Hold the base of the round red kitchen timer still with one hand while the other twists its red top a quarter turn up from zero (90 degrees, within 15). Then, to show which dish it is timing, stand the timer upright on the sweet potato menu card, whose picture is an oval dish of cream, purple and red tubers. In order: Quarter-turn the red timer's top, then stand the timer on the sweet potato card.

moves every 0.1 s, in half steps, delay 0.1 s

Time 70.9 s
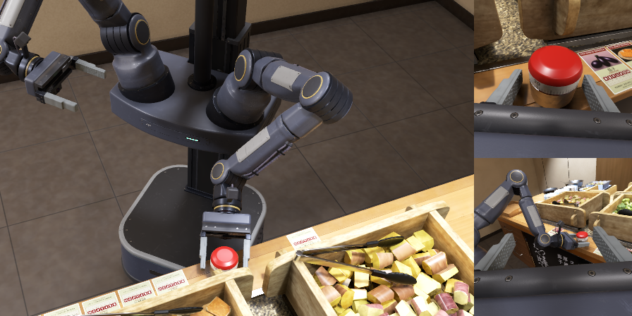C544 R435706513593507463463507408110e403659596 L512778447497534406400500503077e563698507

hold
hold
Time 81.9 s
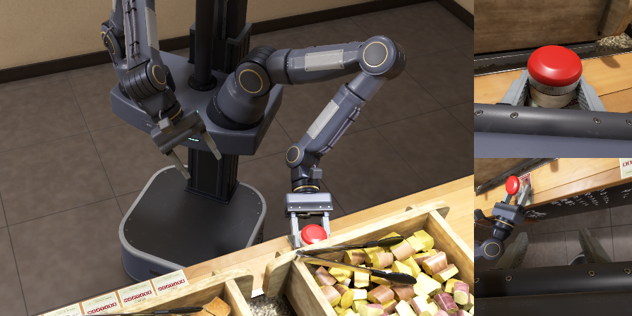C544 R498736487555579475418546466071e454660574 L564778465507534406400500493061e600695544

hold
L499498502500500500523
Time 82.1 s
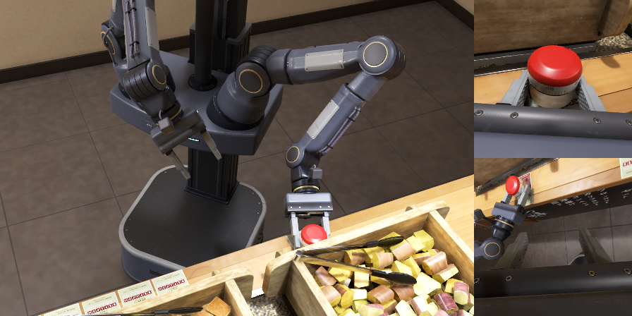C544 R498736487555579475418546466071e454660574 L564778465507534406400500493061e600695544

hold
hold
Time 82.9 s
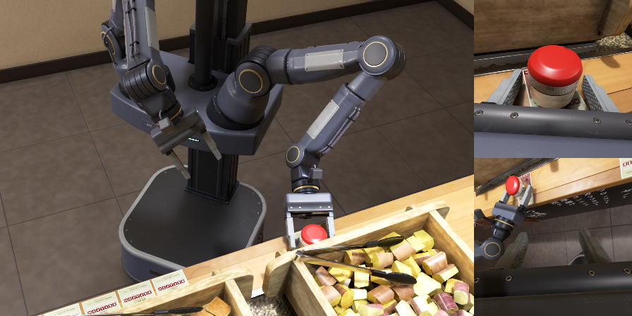C544 R498736487555579475418546466071e454660574 L564778466507534406400500493084e600695544

L495476559
L493462577
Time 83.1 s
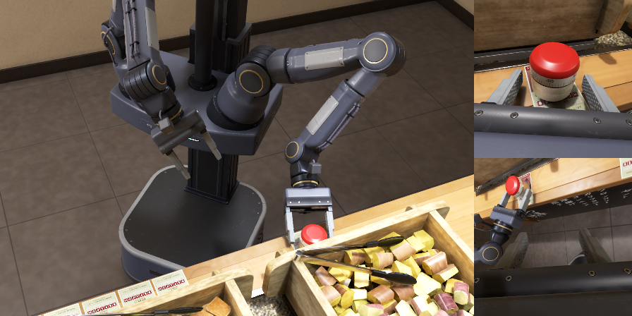C544 R498736487555579475418546466071e454660574 L564777470507535406400501493084e600694545

L493448582
L493444573
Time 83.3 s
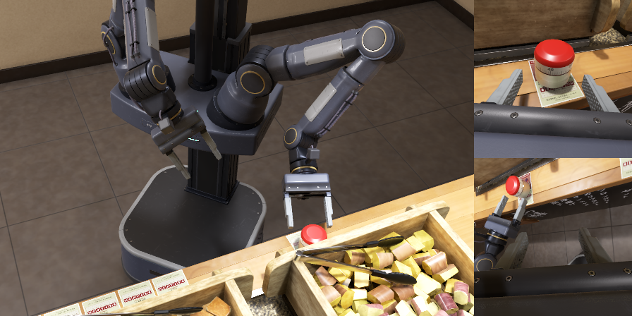C544 R498736487555579475418546466071e454660574 L563772479507535407400501493084e599688550

R499498502 L495450559
L495466537
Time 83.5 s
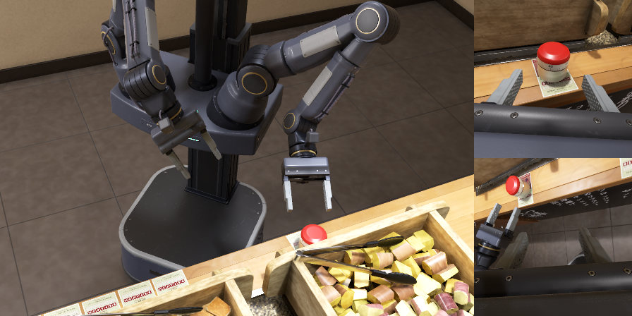C544 R498736487555579475418546466071e454660574 L562766487507535407400501493084e595680557

L498480519
L499492508
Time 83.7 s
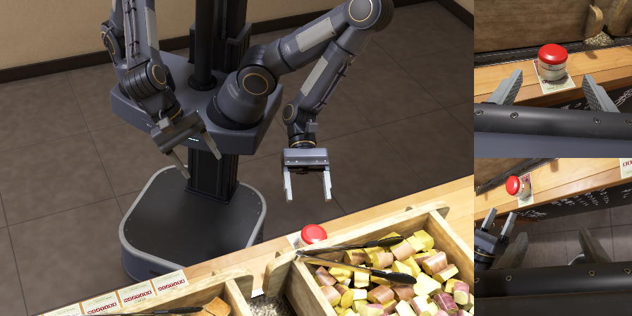C544 R498736487555579475418546466071e454660574 L562763490507535407400501493084e591674560

hold
hold
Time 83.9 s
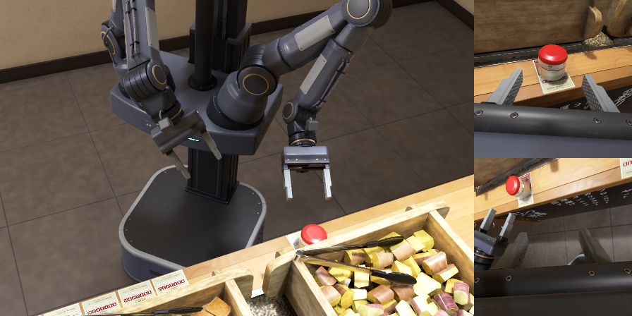C544 R498736487555579475418546466071e454660574 L562763490507535407400501493084e589672561

hold
hold
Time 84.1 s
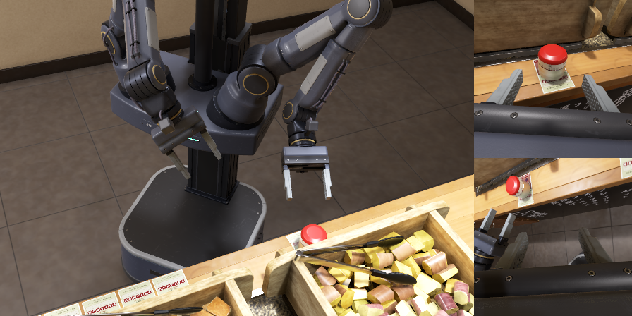C544 R498736487555579475418546466071e454660574 L562763490507535407400501493084e590673561

hold
hold
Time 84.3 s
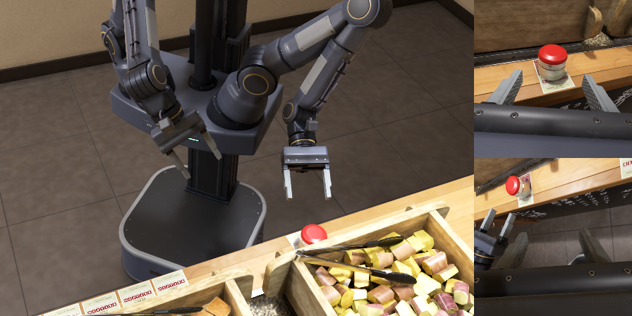C544 R498736487555579475418546466071e454660574 L562763490507535407400501493084e590673561

hold
hold
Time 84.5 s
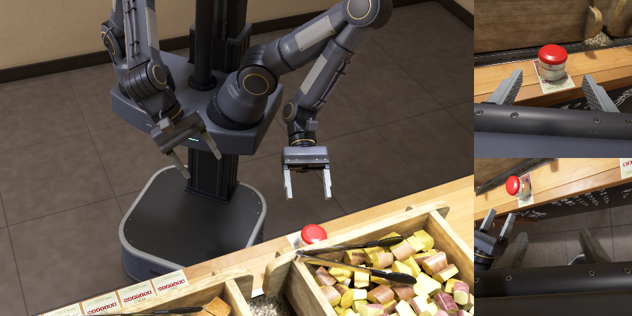C544 R498736487555579475418546466071e454660574 L562763490507535406400501493084e590673561

L499498502
hold
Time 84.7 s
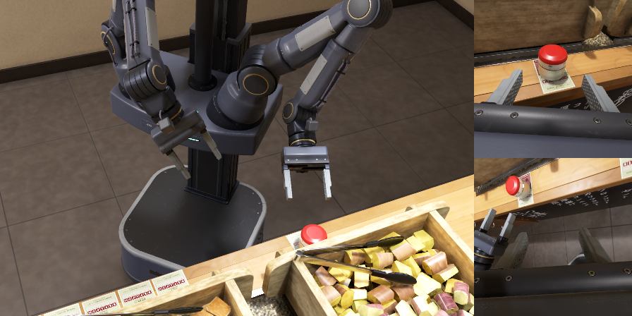C544 R498736487555579475418546466071e454660574 L562763490507535406400501493084e590673561

hold
hold
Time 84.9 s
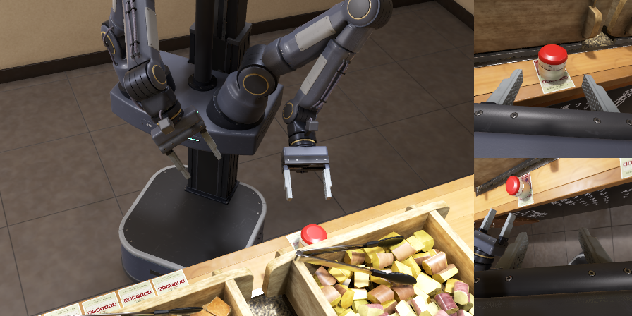C544 R498736487555579475418546466071e454660574 L562763490507535406400501493084e590673561

hold
hold
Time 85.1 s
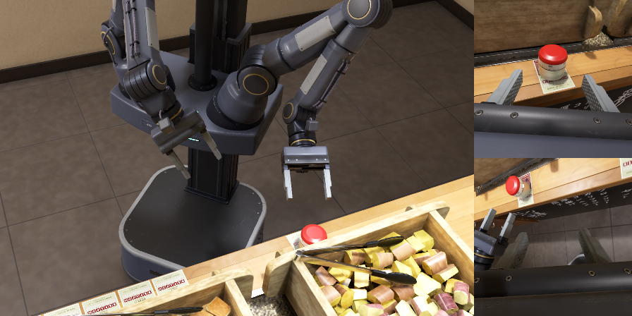C544 R498736487555579475418546466071e454660574 L562763490507535406400501493084e590673561

hold
hold
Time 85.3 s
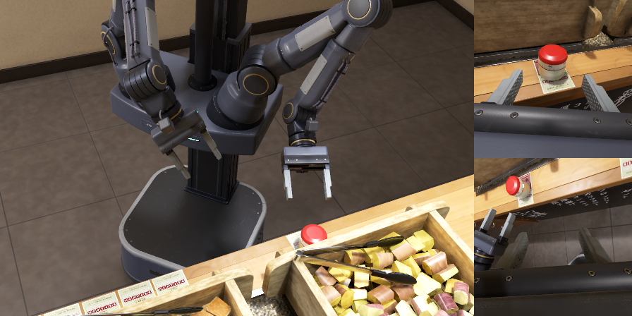C544 R498736487555579475418546466071e454660574 L562763490507535406400501493084e590673561

done
